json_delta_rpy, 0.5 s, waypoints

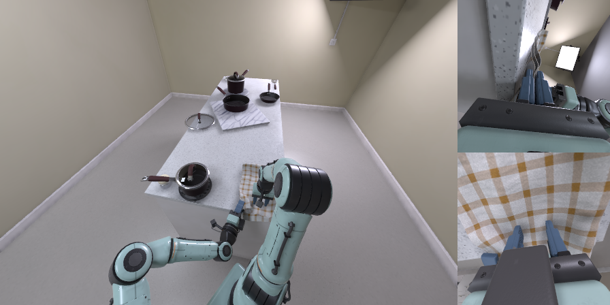R 144 -448 916, 0 0 -100, -86 -50 0, 45. L 205 -372 924, 31 -95 -10, 10 -7 99, 7. Camera 10 -61 1623, 48 -54 -69, -75 -67 0

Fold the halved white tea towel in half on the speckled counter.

{"right": {"position": {"x": 15.2, "y": -28.6, "z": -2.0}, "rotation": {"roll": -0.2, "pitch": 0.0, "yaw": 0.0}}, "left": {"position": {"x": 14.8, "y": -28.0, "z": 1.6}, "rotation": {"roll": 3.7, "pitch": -4.7, "yaw": 0.8}, "grip": 0.00}}
